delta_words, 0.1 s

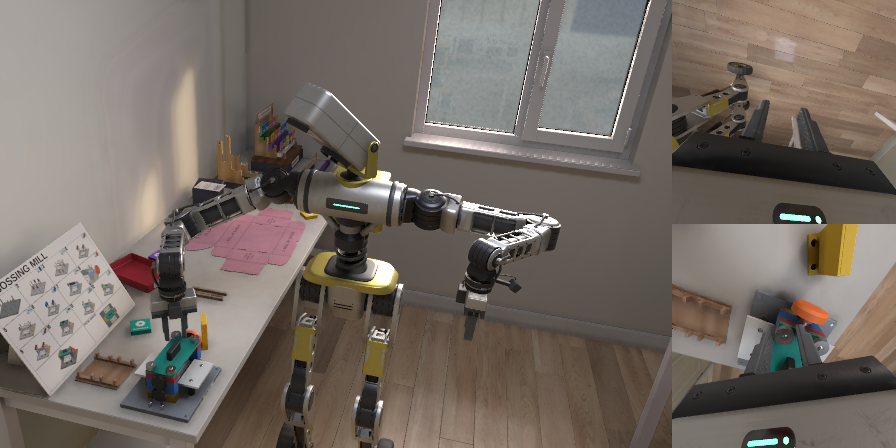R -360 961 1256, 1 100 0, 93 0 36, 33. L 376 843 1177, -1 100 1, -24 0 -97, 40. Base. Camera 1072, 3 44 90, 100 -6 0

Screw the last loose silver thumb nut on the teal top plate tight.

R left 1 cw 2 open 2 L right 0 B500500500
